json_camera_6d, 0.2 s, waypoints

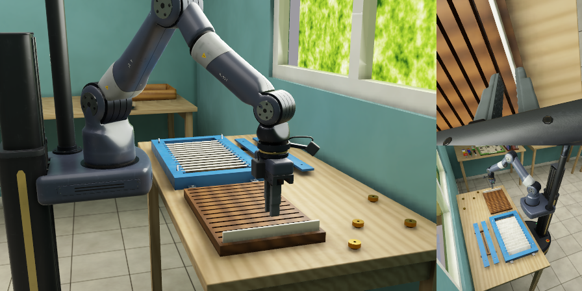R 119 138 1020, 1 97 25, 27 24 -93, 18. Base. Camera 448, 0 -97 -24
{"arm": {"position": [0.119, 0.138, 1.020], "rotation": [0.962, -0.075, 0.264, 0.274, 0.236, -0.932], "gripper": 0.018}, "base": [0.000, 0.000, 0.000]}

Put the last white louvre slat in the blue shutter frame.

{"arm": {"position": [0.120, 0.163, 1.021], "rotation": [0.962, -0.076, 0.263, 0.273, 0.234, -0.933], "gripper": 0.018}, "base": [0.000, 0.000, 0.000]}
